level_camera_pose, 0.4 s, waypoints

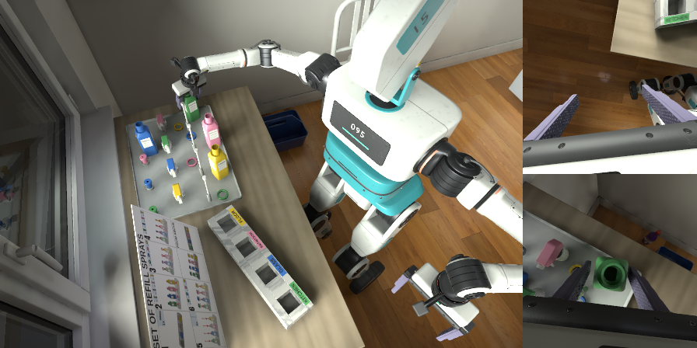R -333 1070 1101, -24 93 29, 78 0 63, 76. L 366 915 207, 0 100 0, -60 0 80, 128. Base. Camera 1168, -2 83 56, 100 2 0
R417767525476593529578500563076 L591729302500600500440500580128 B500500500

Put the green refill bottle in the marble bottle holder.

R417767525476593529578500563036
